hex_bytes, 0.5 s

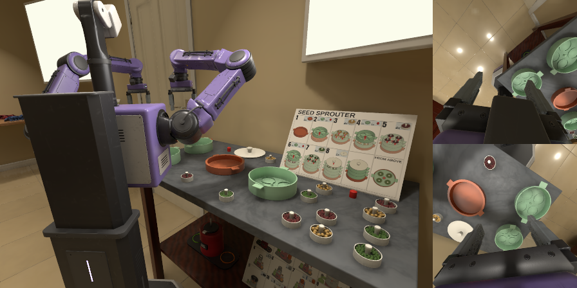R -161 106 1007, 0 100 0, -100 0 7, 94. L -440 110 1211, 0 100 0, 100 0 -7, 94. Base. Camera 396, -1 28 96, 100 4 0

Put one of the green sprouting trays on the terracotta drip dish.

8008008008008008000008008008008008008000008008003F1
